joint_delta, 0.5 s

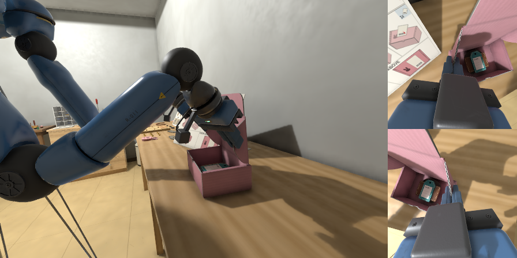R joints 4 21 105 19 -89 -25, 656 -187 149, 60 28 -75, 45 -90 2, 6. L joints -12 23 103 9 -85 -13, 658 56 150, 60 -29 -74, -45 -89 -2, 6. Torso joints 617. Base. Camera 458 -576 264, 23 96 -18, 97 -24 -7

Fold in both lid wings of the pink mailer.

R409439560314583738494 L403470516291547752494
